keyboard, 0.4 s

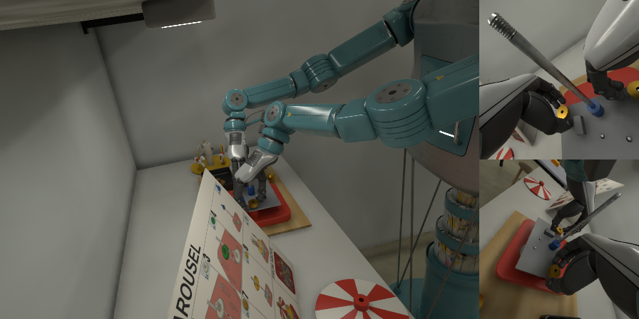R -49 459 814, 0 100 0, -14 0 -99, 31, tips 15 24 124, 24 69 125, 6 70 125. L -25 458 693, 0 100 1, 83 0 56, 31, tips 15 -24 125, 24 -70 126, 7 -70 126. Base. Camera 1338, -6 44 90, 99 13 0

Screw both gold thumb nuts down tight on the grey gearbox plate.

R> q1 x2 thumb 1 3 0 index 0 -2 0 middle 0 -3 0 L> r1 q1 x3 thumb 0 -3 0 index 0 3 0 middle 0 3 0
